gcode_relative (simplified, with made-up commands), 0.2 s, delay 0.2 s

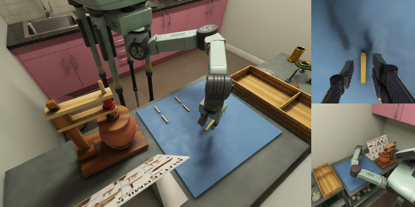R 758 -65 60, -1 18 -98, -99 -11 -1, 32. Base. Camera 910 -485 622, -52 44 -73, 67 74 -4

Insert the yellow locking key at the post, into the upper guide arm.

G91 G1 X-0.3 Y1.6 Z-6.6 A-0.6 B-0.1 C0.5 S0.0
